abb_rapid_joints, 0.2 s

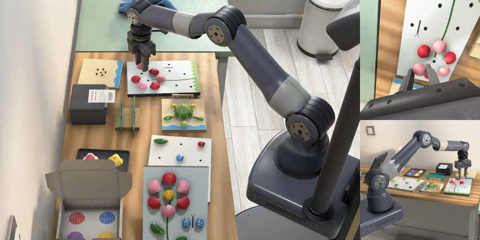R joints 7 65 38 -1 77 -72, 695 -81 856, 0 -2 -100, -91 41 -1, 33. Torso joints 445. Camera -189 1253 2230, 33 -61 -72, -86 -51 4
MoveAbsJ [7.0,64.6,38.0,-0.9,77.0,-72.5], vmax, fine, tool0;
g_MoveTo 33.0;
Set_torso [444.7];

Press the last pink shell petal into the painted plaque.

MoveAbsJ [7.0,64.8,38.1,-0.9,76.6,-72.5], vmax, fine, tool0;
g_MoveTo 23.0;
